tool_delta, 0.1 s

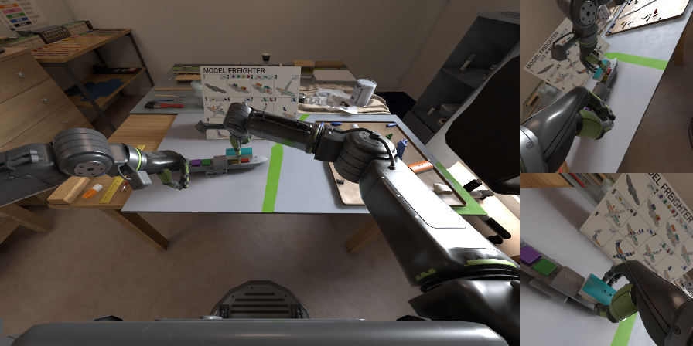R -79 442 485, 0 100 -3, -11 3 99, 40, tips 16 19 124, 24 74 125, 6 74 125, -10 43 56, -22 42 51. L -221 394 295, 1 100 0, -54 1 -84, 0, tips 15 -41 124, 24 -49 125, 6 -50 125, -10 -41 61, -21 -40 55. Base. Head 0 49. Camera 535, 0 76 65, 100 0 0

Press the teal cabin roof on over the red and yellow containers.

R500500500500500500485t501520496i499490498m500491497r500500500l500500500 L500500500t500496499i499502499m500502499r500500500l500501500 B500500500
